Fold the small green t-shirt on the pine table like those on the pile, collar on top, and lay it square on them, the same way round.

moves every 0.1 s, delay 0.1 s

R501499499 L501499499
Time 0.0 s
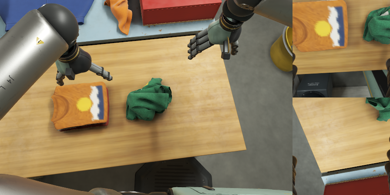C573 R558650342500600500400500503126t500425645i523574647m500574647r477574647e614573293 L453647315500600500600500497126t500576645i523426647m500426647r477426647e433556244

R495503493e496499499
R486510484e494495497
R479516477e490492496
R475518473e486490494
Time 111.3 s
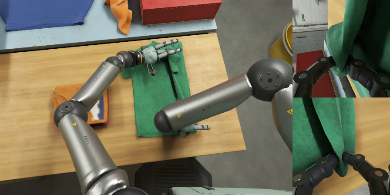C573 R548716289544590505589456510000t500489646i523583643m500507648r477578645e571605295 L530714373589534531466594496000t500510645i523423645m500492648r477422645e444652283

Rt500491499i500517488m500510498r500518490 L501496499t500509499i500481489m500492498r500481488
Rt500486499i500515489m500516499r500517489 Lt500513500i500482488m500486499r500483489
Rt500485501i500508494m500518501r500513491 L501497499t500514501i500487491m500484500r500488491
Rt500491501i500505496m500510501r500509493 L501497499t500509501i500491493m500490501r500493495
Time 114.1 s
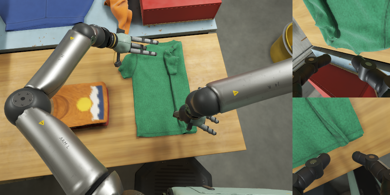C573 R543692290507600499595493468031t500475645i523603629m500523647r477602629e602588300 L494694369567572520427557538029t500524645i523397629m500478646r477397629e430618281

R512492504501511502500 L492489498507509511500
R513493505501511503500 L494490498507509510500
R514494504500510503500 L496491498506509510500
R514496504500509502500 L497492498506508509500
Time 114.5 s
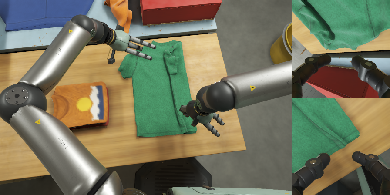C573 R549688293503600500587497451031t500475645i523603629m500523647r477602629e614587300 L490690368556580519426538555029t500524645i523397629m500478646r477397629e430610282

R514497504500508502500 L498493498505507508500
R514498503501508502500 L498494498505506508500
R513498503501507501500 L499494498504505507500
R509499501 L500496498502503504500
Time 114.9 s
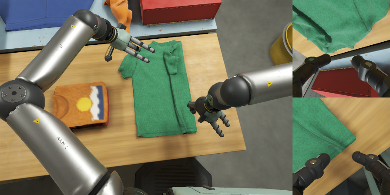C573 R554687295500600500581500441031t500475645i523603629m500523647r477602629e622587299 L488688368549585521428525565029t500524645i523397629m500478646r477397629e431606282

R504499500500501500500
hold
hold
B501501501
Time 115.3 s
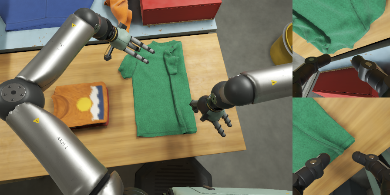C573 R555687295500600500580500440031t500475645i523603629m500523647r477602629e623587299 L488688368548585520429524566029t500524645i523397629m500478646r477397629e431605282

B507507505
B517518512
B525527519
B528531521
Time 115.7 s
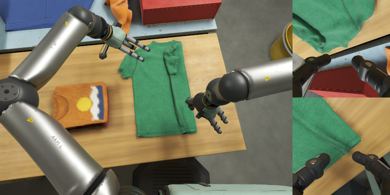C573 R546687301500600500582501443031t500475645i523603629m500523647r477602629e613588308 L477687372547586522426524563029t500524645i523397629m500478646r477397629e422605285

B524527518
R501499496 B515516512
hold
L510492494501501501500
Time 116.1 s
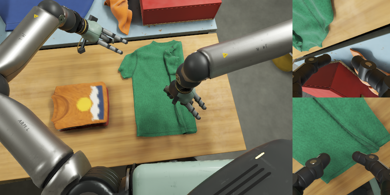C573 R533688309501600500585499447031t500475645i523603629m500523647r477602629e601587318 L461689377547585524424525560029t500524645i523397629m500478646r477397629e411605287

hold
hold
hold
hold
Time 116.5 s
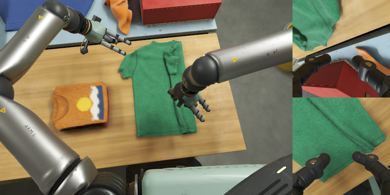C573 R535687308500600500584500446031t500475645i523603629m500523647r477602629e602588317 L463688377547585523424524561029t500524645i523397629m500478646r477397629e412605287

hold
hold
hold
hold
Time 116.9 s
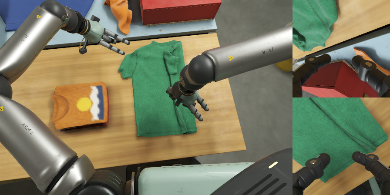C573 R535687308500600500584500446031t500475645i523603629m500523647r477602629e602588317 L463687376547585524424524561029t500524645i523397629m500478646r477397629e412605287

R498500498500504500500t500498500m500502500 L501500499501504502500t500503500m500496500
R496500496500509500500 L502500498502508504500t500507500m500493500
R496500495500511500500 L503498497503509504500t500506500
R496500494500511500500 L504498497504510504500
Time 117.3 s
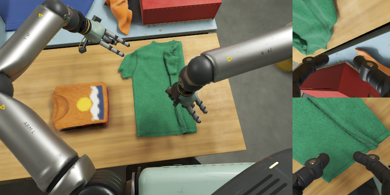C573 R533688307500600500578500437034t500473645i523603629m500525647r477602629e600588318 L463688376545587522430520568039t500529645i523397629m500472646r477397629e413604288

R495500494500512500500e491496499 L504498497504511505500
R495501495500513500500e489490497 L504499497504511506500
R494501495500513500500e490494498 L504500497504512506500
R493501494500514500500 L504500497504513506500
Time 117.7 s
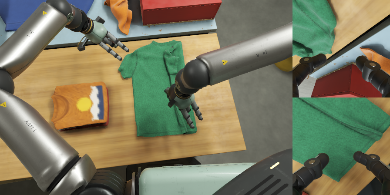C573 R530688305500600500565500424034t500473645i523603629m500525647r477602629e596586317 L465688375542589519442510581042t500530645i523397629m500471646r477397629e415602290

R494501494500515500500 L504499497504512506500
R494501494500515500500 L505499496504513507500
R493502493500515500500 L504500496504514507500
R493502493500516500500 L504500497505514507500
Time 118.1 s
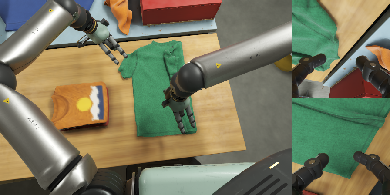C573 R527689303500600500545500411034t500473645i523603629m500525647r477602629e592588318 L466688374537591517459499591042t500530645i523397629m500471646r477397629e417599291

R492502493500516500500 L504501496505514507500
R492502493500516500500 L504500496504515507500
R492503493501517500500 L504500497505515507500
R492503493501518500500 L505501497505515507500e506499505
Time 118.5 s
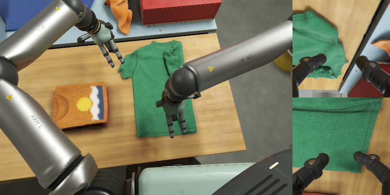C573 R523690300501600500521500402034t500473645i523603629m500525647r477602629e588591318 L467689373531594517481489598042t500530645i523397629m500471646r477397629e420596293

R492503493500518500500e490504500 L505501496505515507500e506500506
R491503493500518500500e489499499 L505501496505516508500
R491503493500517500500e486493496 L505501496505516508500
R492503493500517500500e489497497 L505501496505516508500e504502505
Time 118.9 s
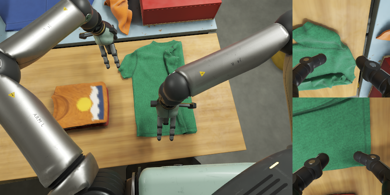C573 R518692298501600500494500400034t500473645i523603629m500525647r477602629e582590317 L469690372524596517507481598042t500530645i523397629m500471646r477397629e422594294

R491504493500518501500e490504500 L504501496505516508500e504505504
R491504493500518501500 L504502497505516507500
R491504494500518500500 L505502497504517507500
R491504493500518500500 L504503497502517507500
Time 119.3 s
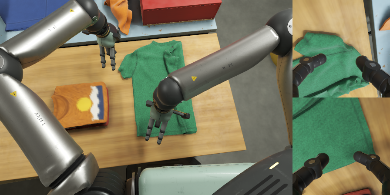C573 R514694295500600500466500406034t500473645i523603629m500525647r477602629e577593317 L470692371518597519534476591042t500530645i523397629m500471646r477397629e423594295

R491504493500518500500 L505503497501517507500e508505508
R491505494500518500500 L504503497502516506500e507505507
R490505494500517500500 L504504497502516506500
R490505493500517500500 L504503498502517507500
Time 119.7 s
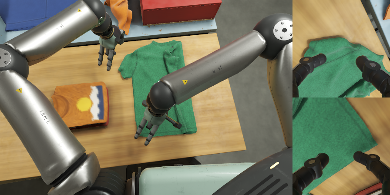C573 R509697293500600500442500419034t500473645i523603629m500525647r477602629e572597317 L471694370513598517558478579042t500530645i523397629m500471646r477397629e426594297

R492506493500517500500 L504504497501516507500e508503507
R492506494500517500500 L504505497501516506500e505507506
R491506494500517500500e488501496 L504506497501516506500e506505506
R491506494501516500500e487495494 L504505498502515506500e508501506
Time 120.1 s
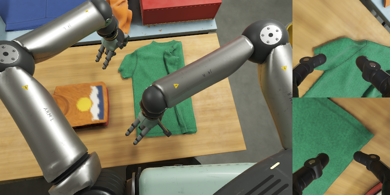C573 R505700290500600499423500437034t500473645i523603629m500525647r477602629e567599316 L472696369508598517577483561042t500530645i523397629m500471646r477397629e429595300

R491506495501515500500e489498496 L504505497502514506500
R492506495500515500500 L504505497502514506500
R492506494500515500500 L504505498501514505500
R492506495500515500500 L503506498501514505500e506504505
